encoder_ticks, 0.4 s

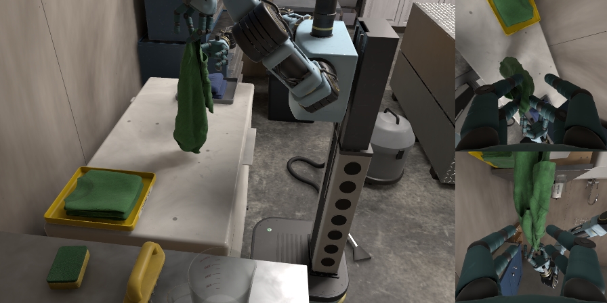R joints 62 76 -70 127 -6 30 -4, 411 -62 281, 17 99 0, -99 17 -1, 45, tips 18 -31 131, 19 31 131, -19 31 131, -19 -31 131. L joints 142 35 -96 100 -67 96 39, 436 109 420, 42 0 -91, 81 -44 38, 31, tips 19 28 131, 19 -19 131, -19 -13 132, -19 1 125. Torso joints 694. Base. Camera 193 1132 764, 10 -80 -59, -99 -13 1
2750,2910,1251,3496,1976,2389,1997,45,18,-31,131,19,31,131,-19,31,131,-19,-31,131,3662,2451,956,3188,1290,3137,2487,31,19,28,131,19,-19,131,-19,-13,132,-19,1,125,694,0,0,2048

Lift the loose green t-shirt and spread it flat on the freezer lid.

2749,2910,1251,3496,1977,2389,1994,45,18,-31,131,19,30,131,-19,31,131,-19,-31,131,3661,2452,961,3195,1288,3140,2361,32,19,28,131,19,-20,130,-19,1,126,-19,-4,121,695,0,0,2048
